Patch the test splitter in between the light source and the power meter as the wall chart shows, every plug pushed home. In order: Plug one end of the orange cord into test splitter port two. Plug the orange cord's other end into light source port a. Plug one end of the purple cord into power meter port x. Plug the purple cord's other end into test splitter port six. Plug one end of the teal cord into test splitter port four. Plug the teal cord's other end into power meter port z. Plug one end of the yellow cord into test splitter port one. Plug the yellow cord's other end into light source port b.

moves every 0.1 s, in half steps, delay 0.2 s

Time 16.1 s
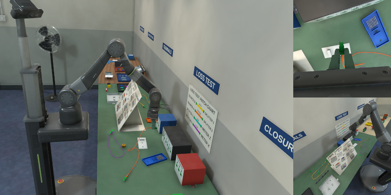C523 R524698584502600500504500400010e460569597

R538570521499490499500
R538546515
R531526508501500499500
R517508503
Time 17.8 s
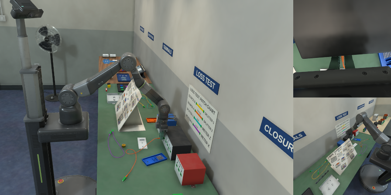C523 R539719591501600500518500402010e478591602

R533500507501500490500
R535500507
hold
hold
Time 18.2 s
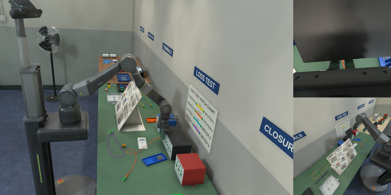C523 R540719591500600500518500402010e479593602

R520500505500500492500
R507500501499500496500
R501500501500500497500
R497500500
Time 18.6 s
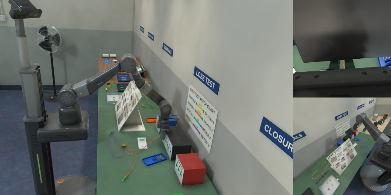C523 R540719591500600500518500402010e479593602

hold
hold
hold
R499500501500500500513
